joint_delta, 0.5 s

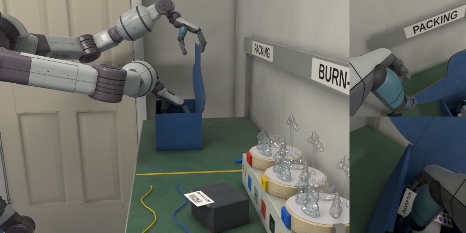R joints 102 -9 -92 69 39 -85 91, 755 329 60, 0 0 -100, 99 -15 0, 73, tips 22 11 154, 30 104 155, 6 104 154. L joints 98 59 -42 77 78 -78 15, 849 500 367, 1 -26 -97, -100 0 -1, 46, tips 21 -25 153, 29 -91 154, 6 -91 154. Torso joints 443. Base. Camera 699 -1382 538, 3 97 -25, 100 -4 -2

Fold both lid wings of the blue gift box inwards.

R530506524523523470490513t500494500i500506500m500508500 L501500500501500499500501t500500500i500501500m500500500 B500500500
